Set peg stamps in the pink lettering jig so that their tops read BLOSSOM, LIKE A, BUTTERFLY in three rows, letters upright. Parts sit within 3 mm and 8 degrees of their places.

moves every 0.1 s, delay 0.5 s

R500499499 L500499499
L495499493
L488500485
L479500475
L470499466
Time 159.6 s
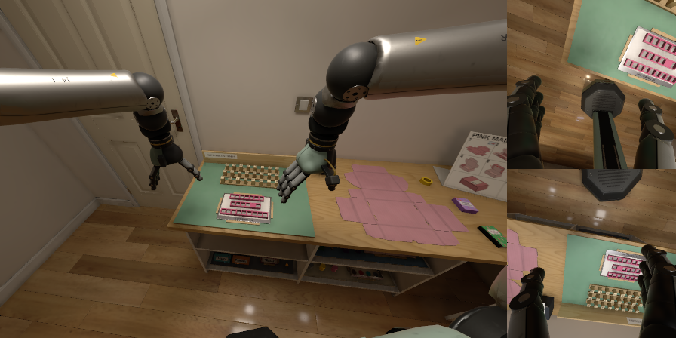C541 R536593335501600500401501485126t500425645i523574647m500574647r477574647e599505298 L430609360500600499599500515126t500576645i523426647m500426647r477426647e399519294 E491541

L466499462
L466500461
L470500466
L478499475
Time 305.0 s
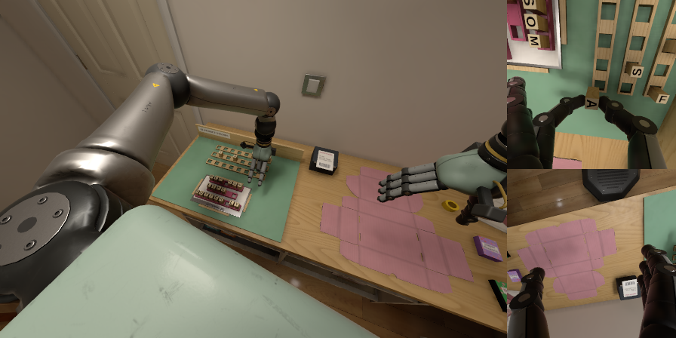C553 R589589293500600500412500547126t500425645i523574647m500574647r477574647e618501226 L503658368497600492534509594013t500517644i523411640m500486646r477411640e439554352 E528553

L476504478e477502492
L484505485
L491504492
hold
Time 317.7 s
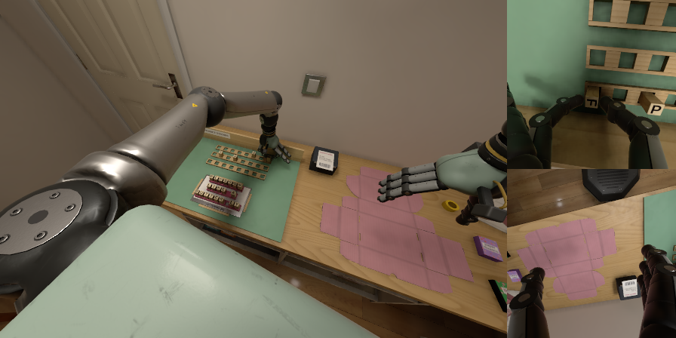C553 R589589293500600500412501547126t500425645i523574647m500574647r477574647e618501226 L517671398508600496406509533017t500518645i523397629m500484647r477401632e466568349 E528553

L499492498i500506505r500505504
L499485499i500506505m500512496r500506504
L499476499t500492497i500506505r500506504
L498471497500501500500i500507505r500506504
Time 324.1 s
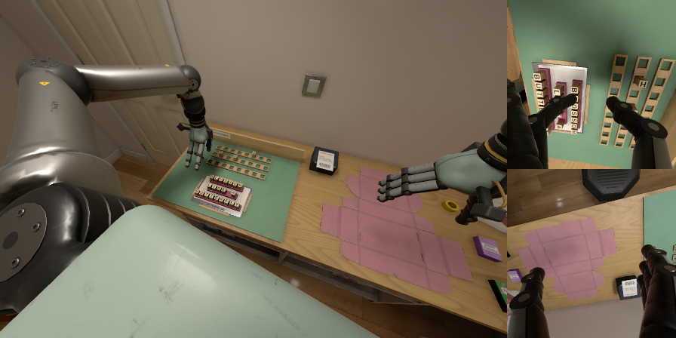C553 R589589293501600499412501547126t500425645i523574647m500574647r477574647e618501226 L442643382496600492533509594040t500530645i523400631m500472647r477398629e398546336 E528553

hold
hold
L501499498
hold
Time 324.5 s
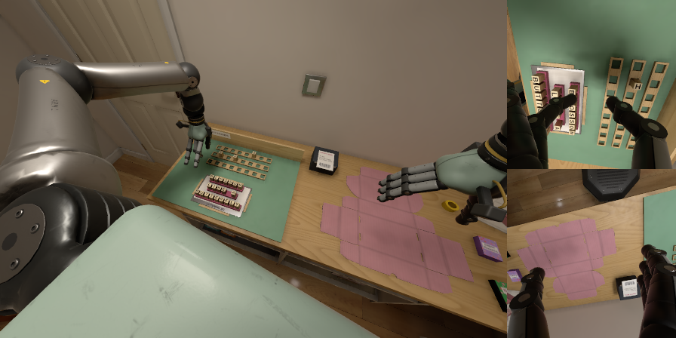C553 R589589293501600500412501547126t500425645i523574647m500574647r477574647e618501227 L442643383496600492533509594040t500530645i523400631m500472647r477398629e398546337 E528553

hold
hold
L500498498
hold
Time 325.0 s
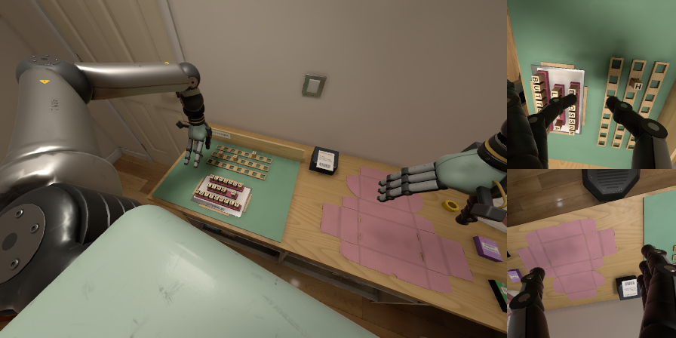C553 R589589293501600500412501547126t500425645i523574647m500574647r477574647e618501227 L442643382496600492533509594040t500530645i523400631m500472647r477398629e398546337 E528553

done
